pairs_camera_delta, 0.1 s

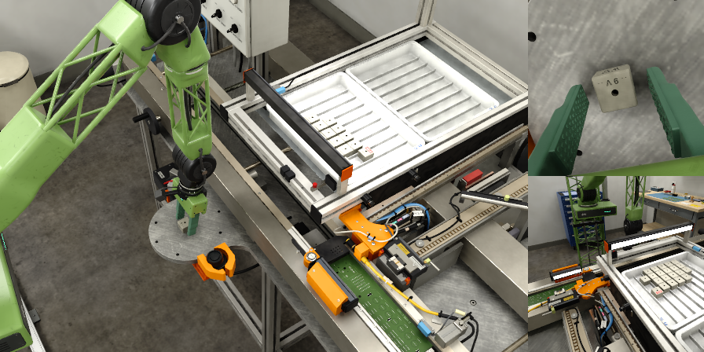R -218 136 1708, -17 74 65, -55 -62 56, 57. Base. Camera 1380, 0 -67 -74

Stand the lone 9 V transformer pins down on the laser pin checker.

position x=-1 y=+3 z=+2 rotation rx=+0.1 ry=+0.1 rz=+0.0
